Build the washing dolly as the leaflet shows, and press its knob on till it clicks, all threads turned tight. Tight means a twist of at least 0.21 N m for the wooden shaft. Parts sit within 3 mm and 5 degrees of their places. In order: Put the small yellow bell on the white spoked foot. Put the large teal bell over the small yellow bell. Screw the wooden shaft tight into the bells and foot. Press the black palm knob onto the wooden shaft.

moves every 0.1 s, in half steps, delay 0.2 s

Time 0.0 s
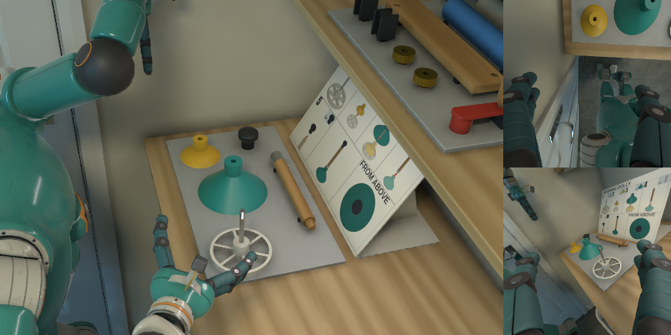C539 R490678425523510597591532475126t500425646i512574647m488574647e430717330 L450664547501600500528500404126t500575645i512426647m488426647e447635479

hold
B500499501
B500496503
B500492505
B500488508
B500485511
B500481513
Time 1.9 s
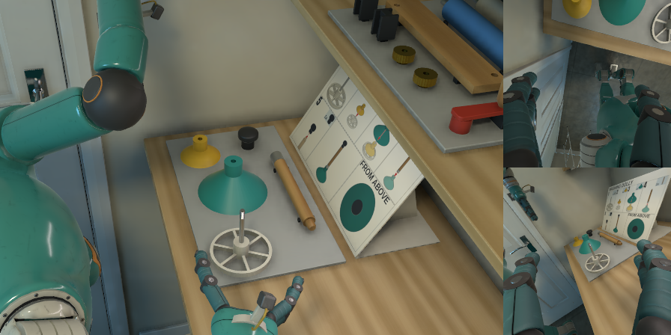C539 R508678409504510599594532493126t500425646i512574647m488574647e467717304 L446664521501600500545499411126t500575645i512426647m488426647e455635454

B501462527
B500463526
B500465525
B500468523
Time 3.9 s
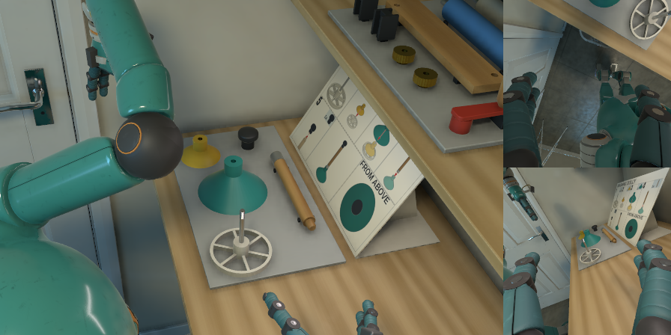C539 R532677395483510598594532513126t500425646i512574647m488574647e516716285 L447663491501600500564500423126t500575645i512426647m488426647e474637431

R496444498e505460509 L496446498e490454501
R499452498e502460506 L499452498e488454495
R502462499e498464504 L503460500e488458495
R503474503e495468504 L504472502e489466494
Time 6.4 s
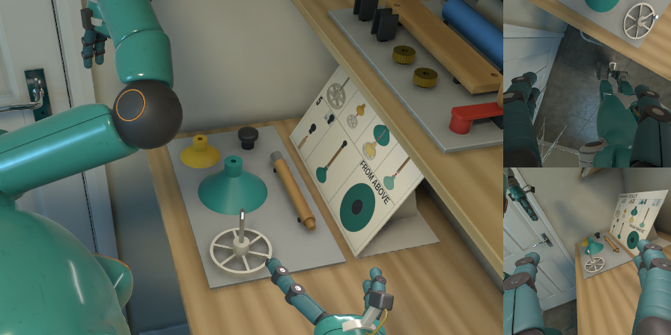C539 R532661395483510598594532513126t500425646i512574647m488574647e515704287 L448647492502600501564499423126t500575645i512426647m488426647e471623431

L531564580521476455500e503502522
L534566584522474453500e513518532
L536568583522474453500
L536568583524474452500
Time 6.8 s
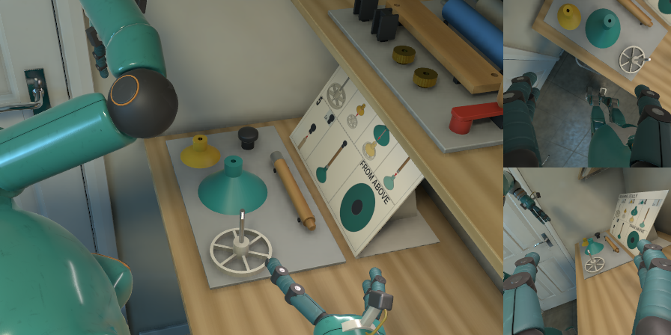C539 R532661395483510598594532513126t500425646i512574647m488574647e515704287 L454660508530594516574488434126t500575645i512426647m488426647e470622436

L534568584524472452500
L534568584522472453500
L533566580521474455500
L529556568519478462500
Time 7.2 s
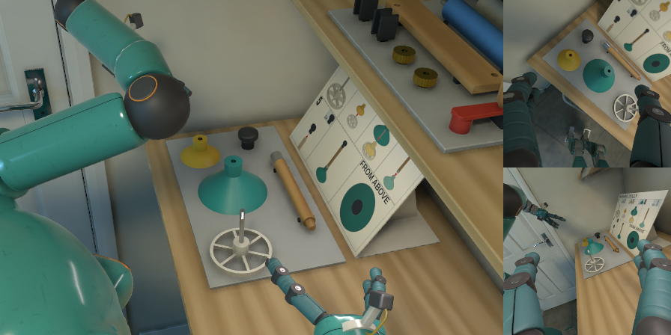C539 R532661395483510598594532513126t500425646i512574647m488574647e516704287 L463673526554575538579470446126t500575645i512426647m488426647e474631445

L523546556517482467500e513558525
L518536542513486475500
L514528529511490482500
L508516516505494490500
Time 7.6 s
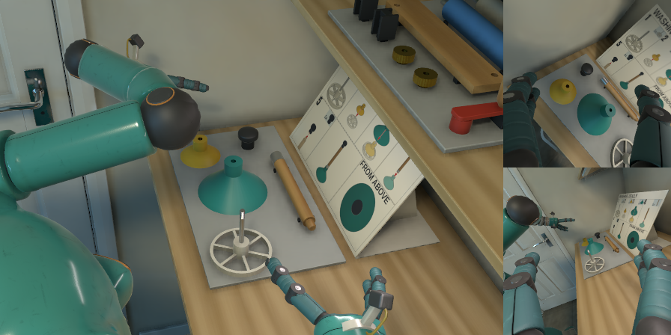C539 R532661395483510598594532513126t500425646i512574647m488574647e515704287 L468684540564553555577455454126t500575645i512426647m488426647e476642451

hold
hold
hold
Le505524496
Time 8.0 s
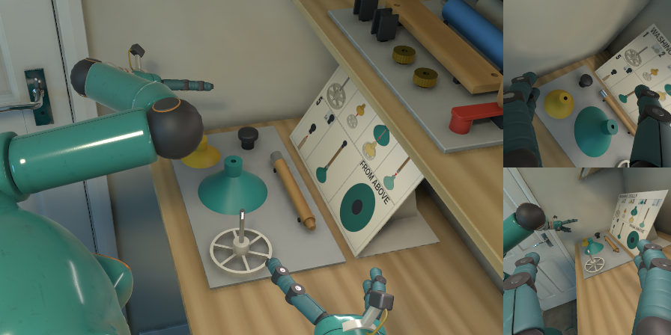C539 R532661395483510598594532513126t500425646i512574647m488574647e515704287 L470687544565547559575452455126t500575645i512426647m488426647e476645452

Le511562494
Le511590494
Le506598498
L500500500e498596501
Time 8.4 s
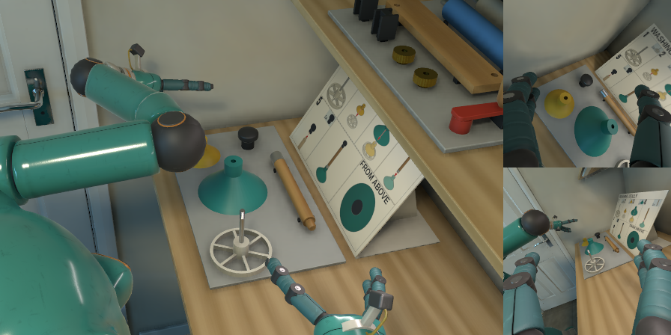C539 R532661395483510598594532513126t500425646i512574647m488574647e515704287 L470687543565547559575452455126t500575645i512426647m488426647e478656451

Le493596504
L500500500502500499500e487592506
L500502500501500502500e480592511
L500500500e475588514
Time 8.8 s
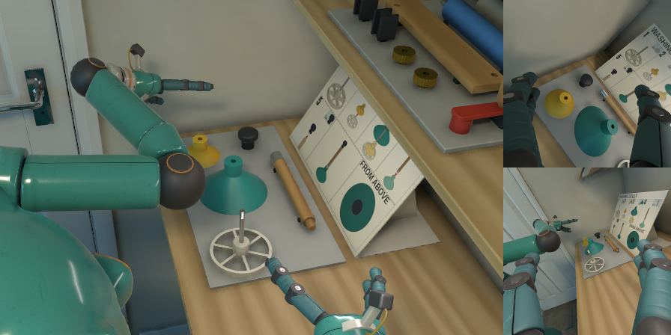C539 R532661395483510598594532513126t500425646i512574647m488574647e515704287 L470687543565547559575452455126t500575645i512426647m488426647e476676452

Le470584516
L500502500e465584520
L500500500e459580522
Le454578526
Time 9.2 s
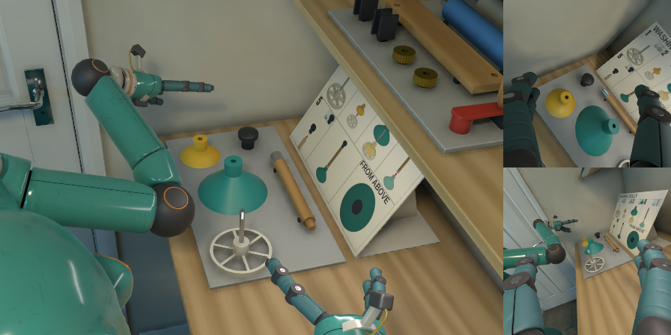C539 R532661395483510598594532513126t500425646i512574647m488574647e515704287 L470686543565547559576452455126t500575645i512426647m488426647e470694456

L500500500e448572528
L500502500500500500500e443570531
Le437564533
L500502500e432560537
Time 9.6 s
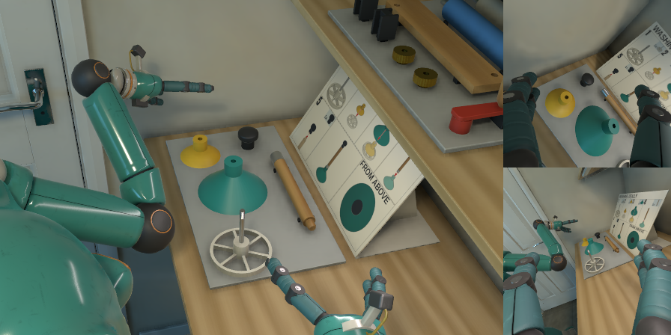C539 R532661395483510598594532513126t500425646i512574647m488574647e515704287 L470686543565547560576452455126t500575645i512426647m488426647e459710462

Le426554539
Le423550540
L499500503e419540541
L499502503500500500500e413534543
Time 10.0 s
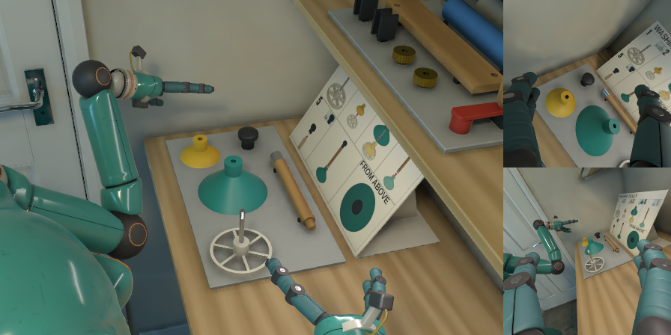C539 R532661395483510598594532513126t500425646i512574647m488574647e515704287 L470686543565547560576452455126t500575645i512426647m488426647e443722470

Le435522534
L500502500
hold
hold
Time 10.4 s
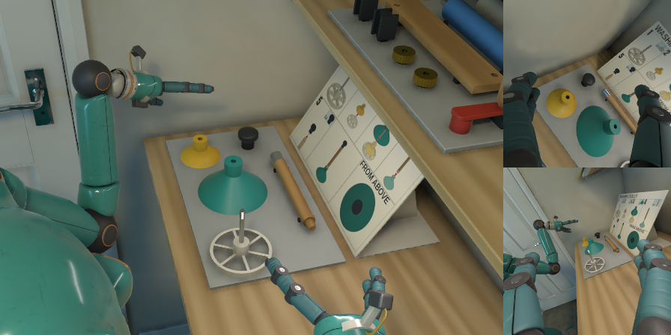C539 R532661395483510598594532513126t500425646i512574647m488574647e515704287 L470687544565547560576452455126t500575645i512426647m488426647e431727477

hold
L503514503494500515500t500497500i500504500m500504500
L509530503489500531500t500488500i500512500m500512500
L512534504487500536500t500488500i500512500m500512500
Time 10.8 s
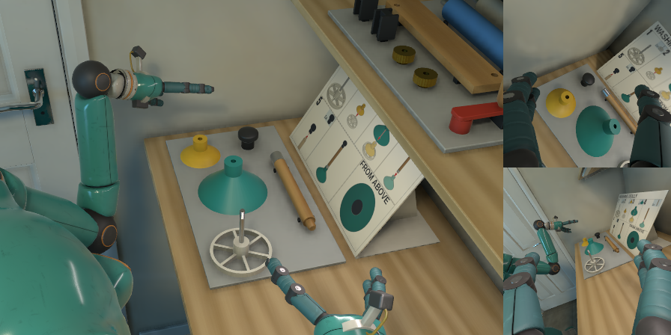C539 R532661395483510598594532513126t500425646i512574647m488574647e515704287 L470687543565548559576453455126t500575645i512426647m488426647e431727477

L513532506486502534500t500490500i500511500m500511500e487478538
L513530506488502533500t500493500i500510500m500510500e430474576
L511534507487502536500t500494500i500504500m500504500e383458606
L509542508483504537500t500495500i500504500m500504500e391436603
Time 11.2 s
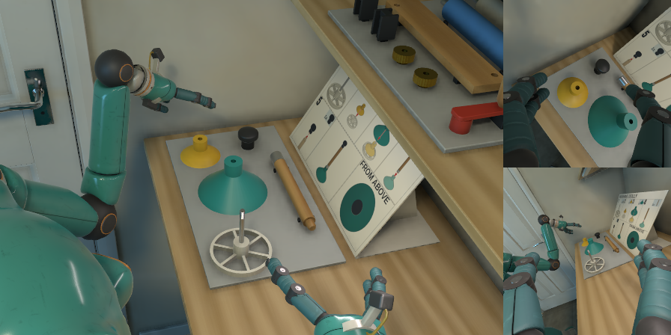C539 R533661395483510598594532513126t500425646i512574647m488574647e515704287 L473694544550568553585470458104t500562646i512441647m488441647e430723483

L509538508484506535500t500502500i500503500m500503500e429428578
L508534506485508532500t500488501i500514500m500514500e462436552
L508528504488508527500t500498500i500502500m500502500e482448535
L506520504490510522500t500494500i500504500m500504500e494460525
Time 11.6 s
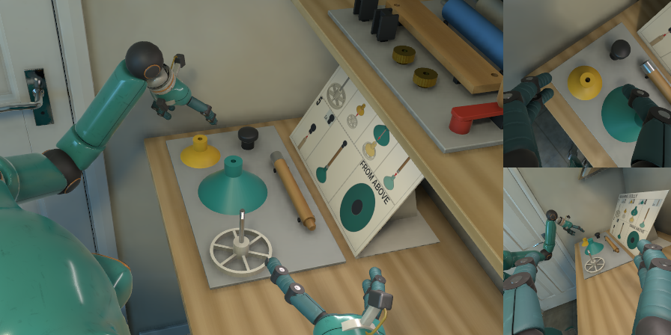C539 R532661395483510598594532513126t500425646i512574647m488574647e515704287 L475704546529586542590492456090t500556646i512449647m488449647e409708505

L505514503494508515500t500503499i500495500m500495500e499476515
L503504501497504505500
hold
hold
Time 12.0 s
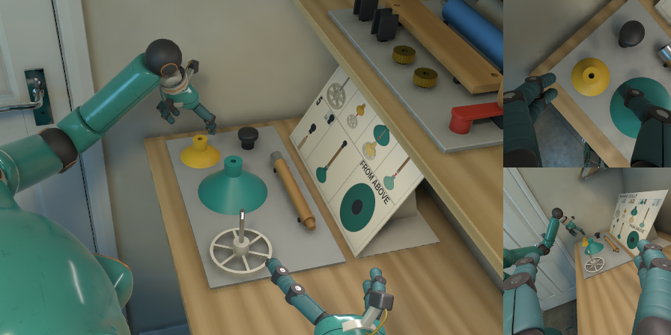C539 R532661395483510598594532513126t500425646i512574647m488574647e515704287 L476707546520591537588500452087t500553646i512449647m488449647e408702509

hold
L508522506500502500500t500489500i500507500m500507500e492500501
L516544511502502499500t500486500i500511500m500511500e482498502
L517556513502502499500i500511500m500511500e474496504
L515556512502502499500i500511500m500511500e478502503
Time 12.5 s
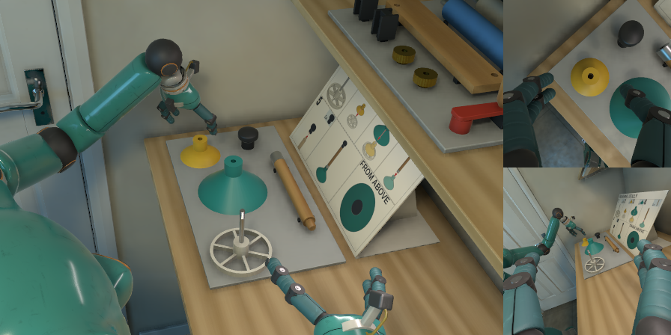C539 R532661395483510598594532513126t500425646i512574647m488574647e515704287 L477710547521591537587500451081t500549646i512451647m488451647e406702509

L508548510t500497500i500512500m500512500e486510496
L504536505t500497500i500512500m500512500e492514494
L503522503t500490500i500512500m500512500
L500518500t500488500i500513500m500513500
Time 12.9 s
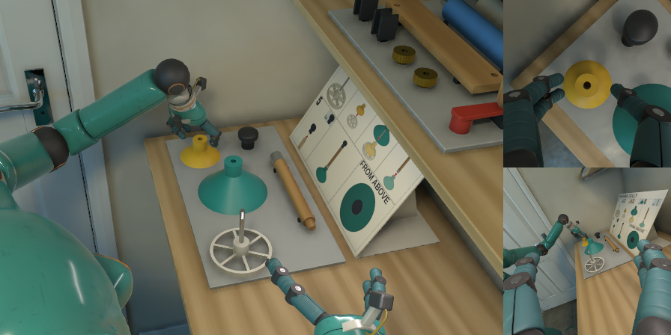C539 R532661395483510598594532513126t500425646i512574647m488574647e515704287 L480721549521590538587500451058t500540646i512465647m488465647e403703509

L500504500t500488499i500512499m500512499
Lt500487499i500506499m500506499
Lt500496499i500503499m500503499
Lt500486495i500512496m500512496
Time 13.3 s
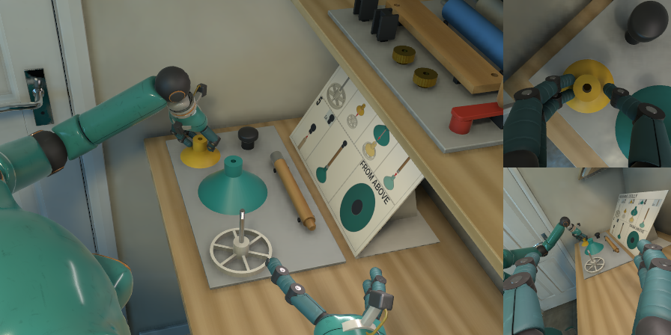C539 R532661395483510598594532513126t500425646i512574647m488574647e515704287 L480724549521590538587500451031t500527646i512479647m488479647e402704509

Lt500474488i500524491m500523491
Lt500466482i500529487m500528487
L500494500
L501466497500502500500t500471486i500524489m500522490
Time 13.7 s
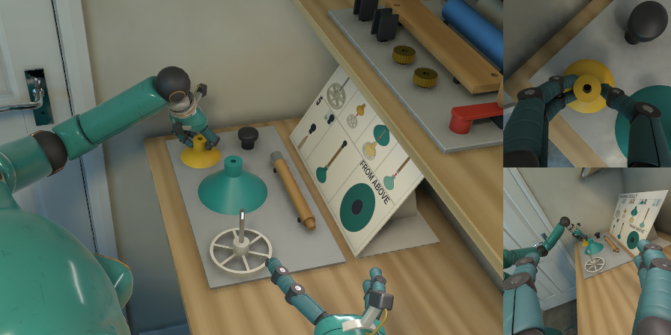C539 R532661395483510598594532513126t500425646i512574647m488574647e515704287 L480724549521590538587500451024t500523644i512482646m488483646e402704509

L504432492t500476490i500521492m500518493
L508408480500506500500e509440527
L514402466500510500500e499416534
L516404453499512498500t500474489i500522491m500520492e496408533
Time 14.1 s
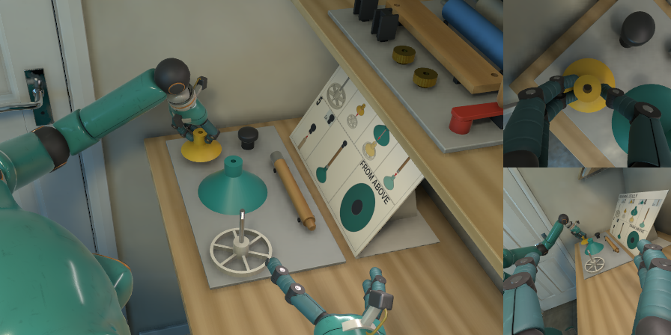C539 R532661395483510598594532513126t500425646i512574647m488574647e515704287 L481716548522590538586500450023t500523644i512482646m488483646e404701510

L518414439499516498500t500475489e498414526
L524434425500522500500t500473488i500524490m500521491e502424518
L529454410498526501500t500470485i500526488m500524489e506432513
L533476403498526501500t500467483i500529487m500526488e509446508
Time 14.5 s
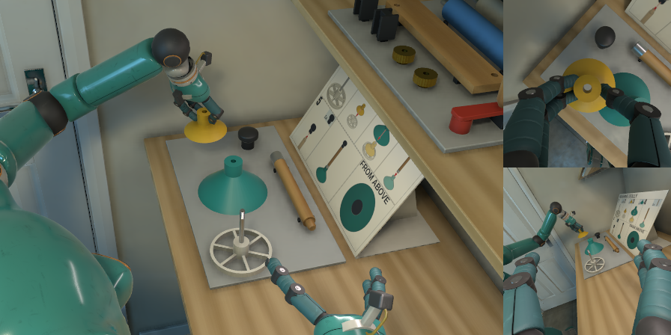C539 R532661395483510598594532513126t500425646i512574647m488574647e515704287 L484694536527589536580500440023t500523644i512482646m488483646e404679518

L534490398497528499500e516458503
L535498396497530499500t500469485i500527488m500524489e525472500
L535502396497530499500e539490496
L535500396498530501500i500526488
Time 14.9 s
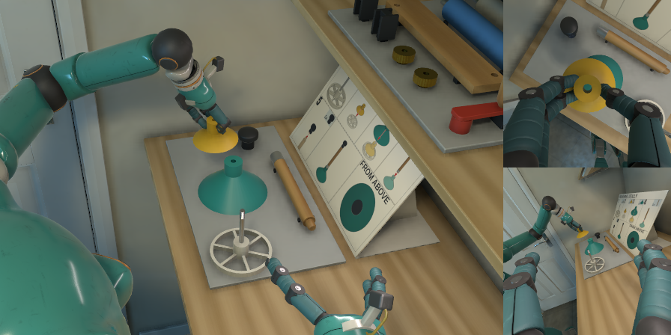C539 R532661395483510598594532513126t500425646i512574647m488574647e515704287 L491690514533590529566500425023t500523644i512482646m488483646e408669518

L535498396500530500500t500473488i500523490m500521491e553492489
L536500398500528500500t500477491i500520492m500517493e551482489
L533500403497526499500t500476490i500521492m500519493e554488486
L527502415498524501500t500477491i500520492m500517493e551500483
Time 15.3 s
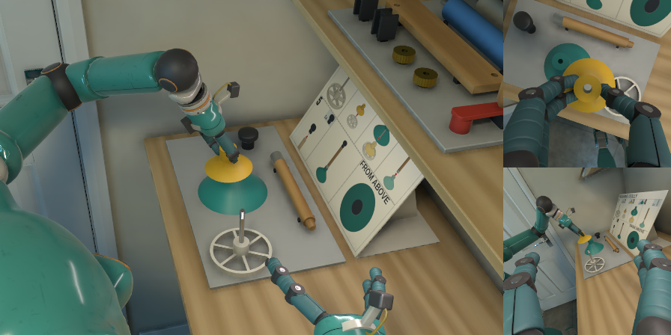C539 R532661395483510598594532513126t500425646i512574647m488574647e515704287 L498690491538590522548501412023t500523644i512482646m488483646e419667516

L522500432498520501500e545502483
L519498449499514498500
L513502462498510501500
L508496479500506500500
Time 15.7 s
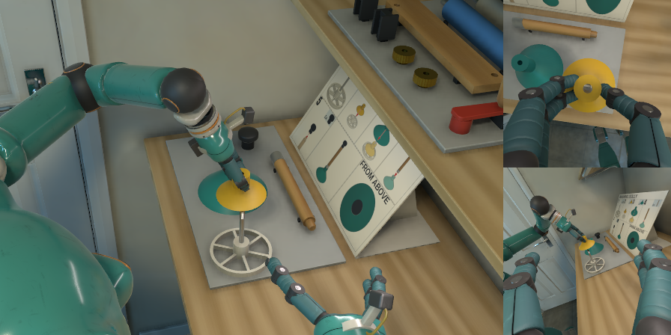C539 R532661395483510598594532513126t500425646i512574647m488574647e515704287 L503690474541590515533500406023t500523644i512482646m488483646e429667513

hold
hold
hold
L494520502499500503500
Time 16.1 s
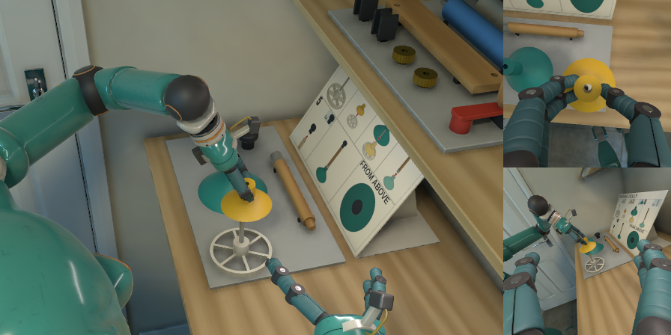C539 R532661395483510598594532513126t500425646i512574647m488574647e515704287 L505690470542590513530500405023t500523644i512482646m488483646e431667512

L490540501499500504500
L492556501501500504500
L496564501503500503500
L497570499
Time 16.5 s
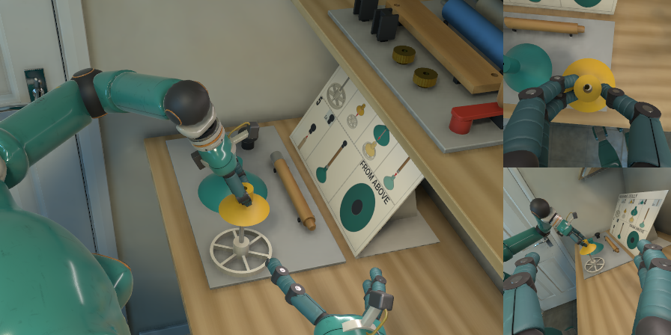C539 R532661395483510598594532513126t500425646i512574647m488574647e515704287 L504694471540591513530500405023t500523644i512482646m488483646e430669512

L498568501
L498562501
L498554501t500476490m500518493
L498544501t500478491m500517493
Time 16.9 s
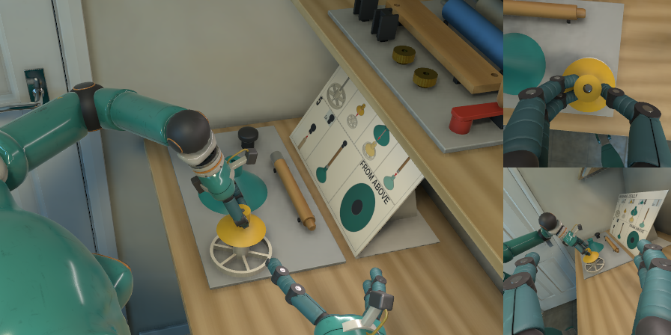C539 R533661395483510598594532513126t500425646i512574647m488574647e515704287 L503710471539591514530502405023t500523645i512482646m488483646e427679512

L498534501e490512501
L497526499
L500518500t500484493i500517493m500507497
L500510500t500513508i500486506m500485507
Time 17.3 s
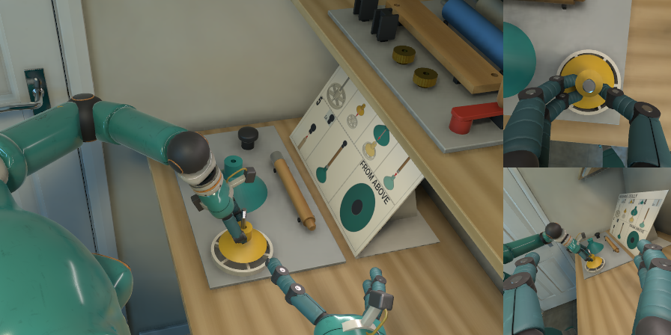C539 R532661395483510598594532513126t500425646i512574647m488574647e515704287 L503719471539591514530502405000t500509639i512492643m488496641e425683512

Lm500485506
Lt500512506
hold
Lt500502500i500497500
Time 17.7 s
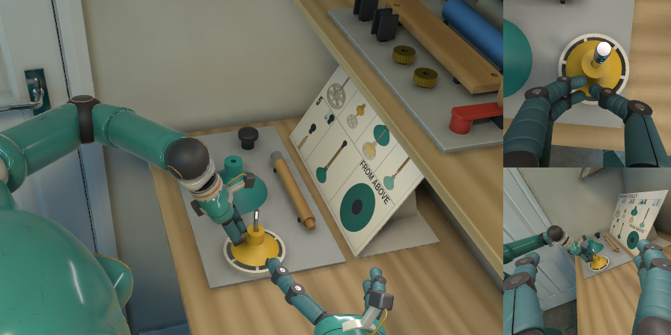C539 R532661395483510598594532513126t500425646i512574647m488574647e515704287 L503721471539591514530502405009t500514644i512488645m488488645e425684512

L497474499t500510500i500490500m500490501
L497440499t500518500i500482500m500482500
L496410499t500524500i500476500m500476500
L494396502t500526500i500473500m500473500
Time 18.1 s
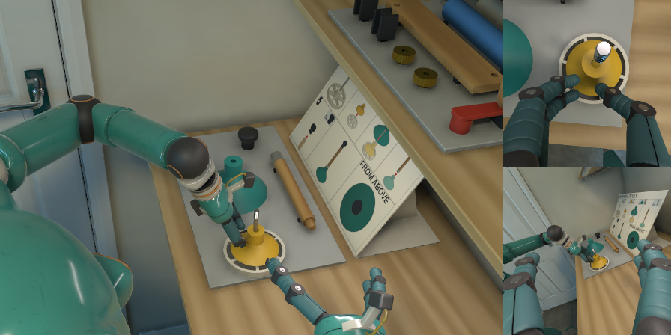C539 R532661395483510598594532513126t500425646i512574647m488574647e515704287 L502717471539591514530502405029t500524646i512478647m488478647e426681512

L491412530500494500500t500523500i500476500m500476500
L491444568500488500500
L490476596501482502500e450476521
L489498609501480502500e445486518
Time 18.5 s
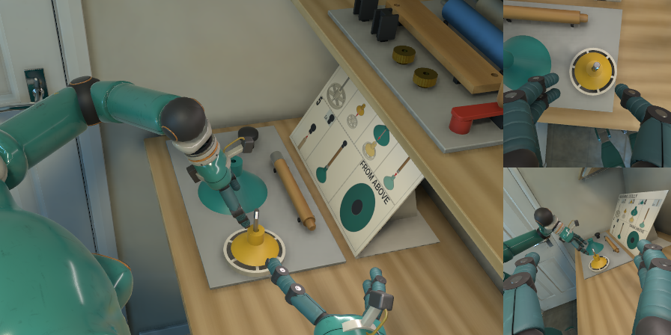C539 R533661395483510598594532513126t500425646i512574647m488574647e515704287 L501698475539591515533502405088t500554646i512448647m488448647e425671514

L490510611500480500500e446496514
L491512608501480497500
L491510595501480497500
L494508578501480497500
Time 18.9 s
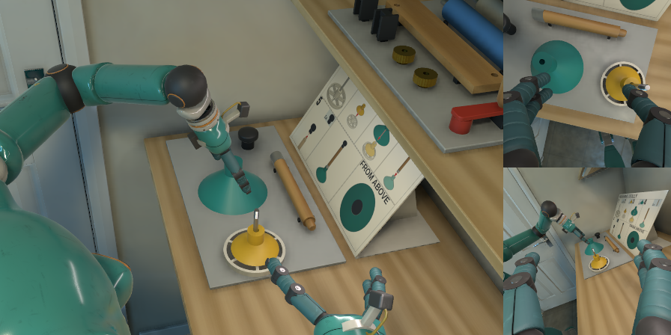C539 R532661395483510598594532513126t500425646i512574647m488574647e515704287 L499698498536591520546502411097t500558646i512444647m488444647e413670517

L497504560499482498500
L496504546499484498500
L497502528499488498500
hold
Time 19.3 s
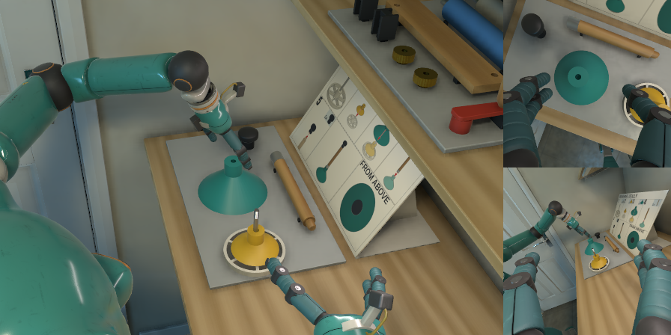C539 R532661395483510598594532513126t500425646i512574647m488574647e515704287 L499699514534591525558500418097t500558646i512443647m488444647e409670518

hold
hold
hold
L502522499t500497500i500501500m500501500
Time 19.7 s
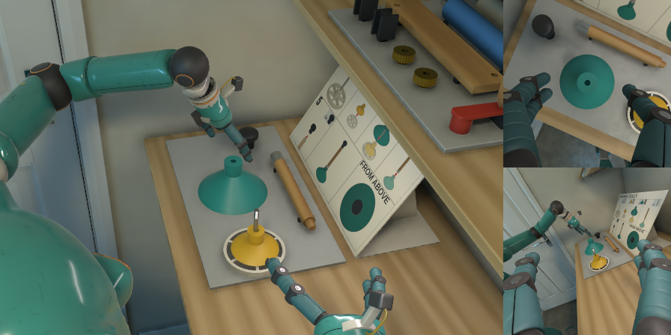C539 R532661395483510598594532513126t500425646i512574647m488574647e515704287 L498699516534591526561500421097t500558646i512443647m488444647e409670518

L504542501t500488500i500509500m500510500
L507554502t500487500i500511500m500512500
L507552502t500491500i500511500m500512500
L505548503500502500500t500496500i500511500m500512500
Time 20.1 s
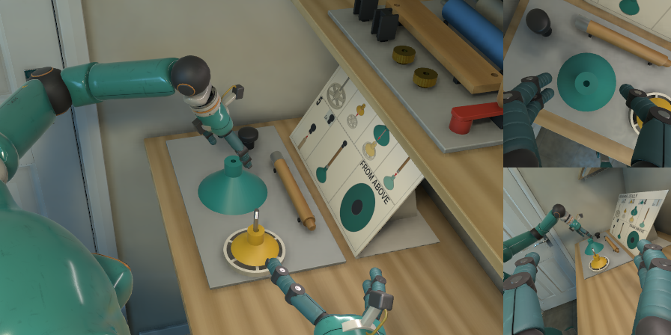C539 R532661395483510598594532513126t500425646i512574647m488574647e515704287 L499706517533591526561500421080t500548646i512450647m488451647e409674518

L503538503t500497500i500512500m500512500
L503524501t500496500i500512500m500512500
L500514500t500493500i500512500m500512500
L500506500t500489500i500512500m500512500
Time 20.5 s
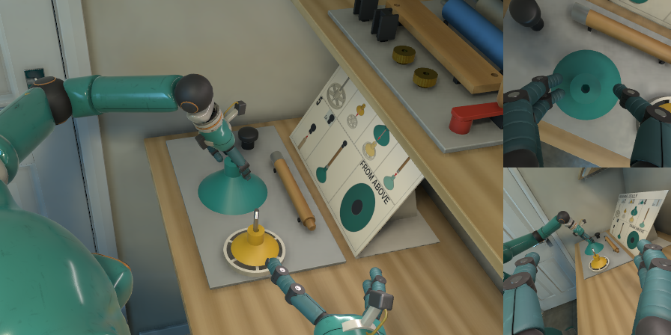C539 R532661395483510598594532513126t500425646i512574647m488574647e515704287 L500714517534591525560500420064t500544646i512462647m488463647e408677517

Lt500488500i500512500m500507500
Lt500488500i500506500m500506500
Lt500494500i500501500m500501500
Lt500498499i500503499m500503499
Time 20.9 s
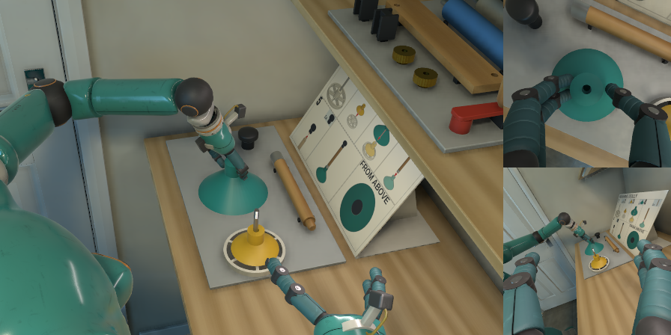C539 R532661395483510598594532513126t500425646i512574647m488574647e515704287 L500716517534591525560500420040t500532646i512475647m488475647e408678517

Lt500494497i500507497m500507497
L500494500t500488495i500512496m500512496e501490502
L503466497i500510497e506476504
L504434488500502500500t500486496i500511497m500512497
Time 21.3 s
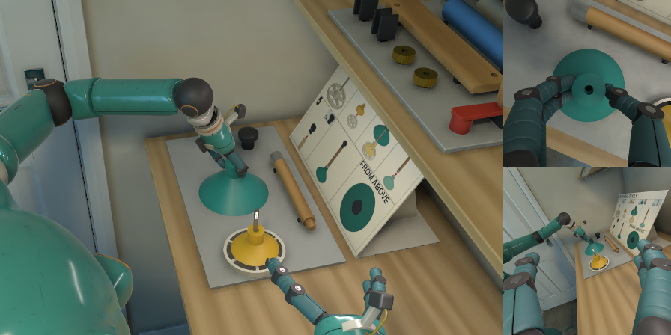C539 R532661395483510598594532513126t500425646i512574647m488574647e515704287 L500716517534591525560500420032t500528645i512478646m488478646e408678517

L508418468500506500500
L515412449500512500500m500512497
L519416435500514500500t500486496
L520420428500516500500
